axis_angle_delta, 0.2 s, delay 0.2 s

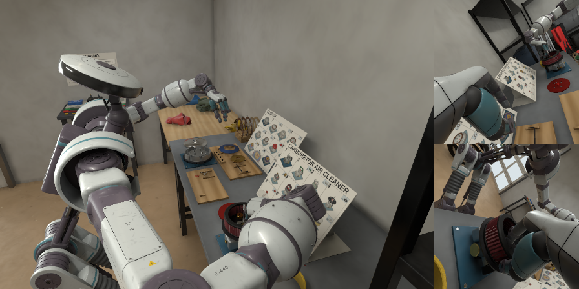R 540 -314 138, 23 37 -90, -63 76 15, 11, tips 21 41 153, 34 72 154, 10 74 154. L 652 327 289, 12 -36 -92, -30 87 -38, 12, tips 22 -35 153, 23 -81 155, 9 -54 92. Base. Camera 166 -925 774, 31 85 -43, 94 -35 -1

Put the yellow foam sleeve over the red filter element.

right position: 0.0 0.0 0.0; gripper: 2.3; thumb: 0.0 -0.4 0.0; index: 0.0 0.7 0.0; middle: -0.1 0.6 0.0
left position: 0.0 0.0 0.0; gripper: 1.3; thumb: 0.0 0.0 0.0; index: 0.0 0.0 0.0; middle: 0.0 0.0 0.0
base: 0.0 0.0 0.0
